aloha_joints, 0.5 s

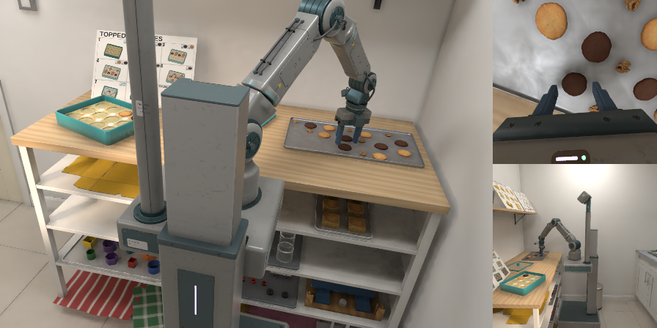R joints 33 43 -1 92 6 44 -69, 540 -303 35, 5 3 -100, 52 -86 0, 59. Torso joints 532. Base. Camera -745 -189 630, 85 16 -50, 22 -97 6
[0.573, 0.746, -0.018, 1.600, 0.100, 0.774, -1.200, 0.54, 0.532, 0.000, 0.000, 0.000]

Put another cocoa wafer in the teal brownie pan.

[0.573, 0.765, -0.017, 1.606, 0.100, 0.746, -1.200, 0.54, 0.532, 0.000, 0.000, 0.000]
